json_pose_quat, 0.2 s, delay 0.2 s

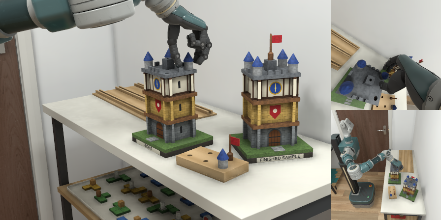R 582 -219 215, 2 0 -100, 100 -10 2, 37, tips 15 21 124, 24 73 125, 6 73 125, -10 41 61, -21 39 55. Base. Camera -111 -1160 438, 53 80 -28, 83 -56 -4
{"arm": {"position": [0.582, -0.219, 0.215], "rotation": [0.007, 0.741, 0.672, 0.008], "gripper": 0.037, "thumb": [0.015, 0.021, 0.124], "index": [0.024, 0.073, 0.125], "middle": [0.006, 0.073, 0.125], "ring": [-0.010, 0.041, 0.061], "little": [-0.021, 0.039, 0.055]}, "base": [0.000, 0.000, 0.000]}

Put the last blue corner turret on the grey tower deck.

{"arm": {"position": [0.581, -0.219, 0.240], "thumb": [0.014, 0.020, 0.124], "middle": [0.007, 0.074, 0.125], "ring": [-0.010, 0.041, 0.065], "little": [-0.021, 0.039, 0.060]}}
